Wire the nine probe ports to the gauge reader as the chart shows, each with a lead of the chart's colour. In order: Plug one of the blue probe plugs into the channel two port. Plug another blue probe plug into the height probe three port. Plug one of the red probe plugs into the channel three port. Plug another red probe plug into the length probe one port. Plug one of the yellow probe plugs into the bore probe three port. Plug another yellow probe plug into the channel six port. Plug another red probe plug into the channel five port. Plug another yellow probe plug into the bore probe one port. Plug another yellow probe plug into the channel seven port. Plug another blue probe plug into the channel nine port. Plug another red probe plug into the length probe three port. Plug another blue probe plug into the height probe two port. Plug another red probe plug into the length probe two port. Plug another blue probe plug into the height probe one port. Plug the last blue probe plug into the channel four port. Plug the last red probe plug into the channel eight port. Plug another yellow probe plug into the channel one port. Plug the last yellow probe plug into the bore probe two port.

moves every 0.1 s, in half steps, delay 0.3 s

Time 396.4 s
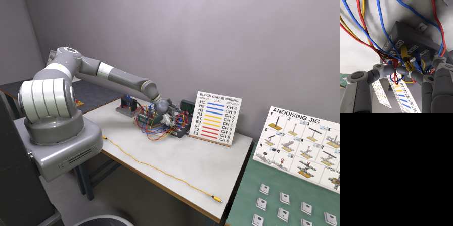C529 R515643483561579499514490599004t500483659i530594676m500511661r470596676e385550459

R497500503501498528500t500518489m500474482
R500498503502498533500t500517489m500475483
R498498504503498531500
R498498504503498531500m500476484
R500498503503496534500t500516490
R503500503503496534500
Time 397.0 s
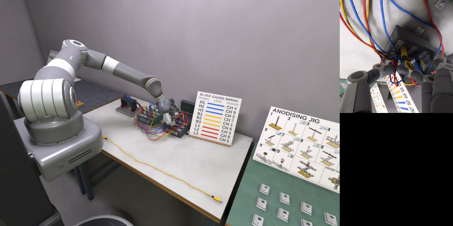C529 R514643483545589501514492599004t500483659i530594676m500511661r470596676e398537460

R504500502502498533500
R503500500502498533500
R503500500502498533500
R504500499502500533500
R503500500502500533500
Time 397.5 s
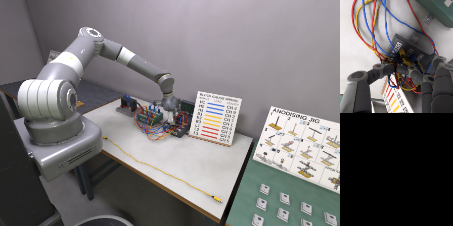C529 R513643484517598504514494599004t500483659i530594676m500511661r470596676e420527459

R503500500505498533500
R503502500503498531500
R503504500501500520500
R500506500
R497506500
